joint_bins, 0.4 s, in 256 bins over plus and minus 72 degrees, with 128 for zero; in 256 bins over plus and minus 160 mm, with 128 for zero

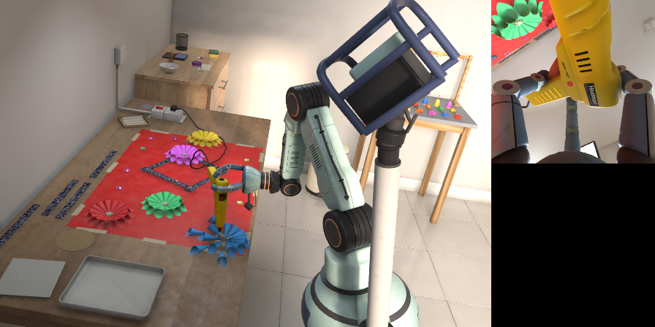R joints 61 33 132 -68 -93 -18, 378 -278 930, 99 15 -4, -4 51 86, 58, tips 0 -47 146, 50 25 147, -8 2 143. Torso joints 158. Base. Camera 218 1137 1722, 4 -89 -45, -99 -11 13

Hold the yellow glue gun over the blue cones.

127 125 131 129 128 128 76 128 115 133 145 137 130 116 134 138 128 128 128 128
